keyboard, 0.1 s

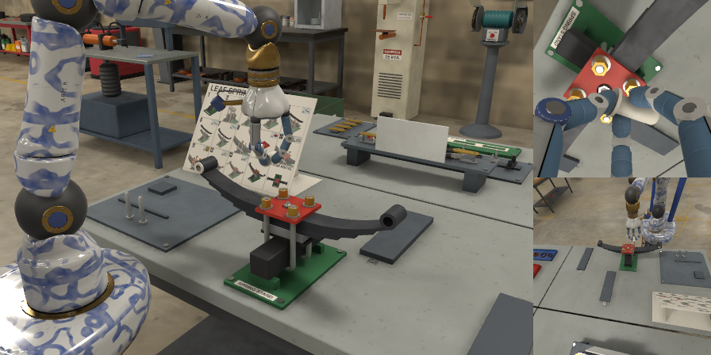R -4 330 928, 2 100 6, 47 -6 88, 13, tips 0 -12 145, 14 7 147, -13 7 147. Base. Camera 1441, -1 38 93, 100 2 0

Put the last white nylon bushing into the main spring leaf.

> d15 r1 s18 q1 x13
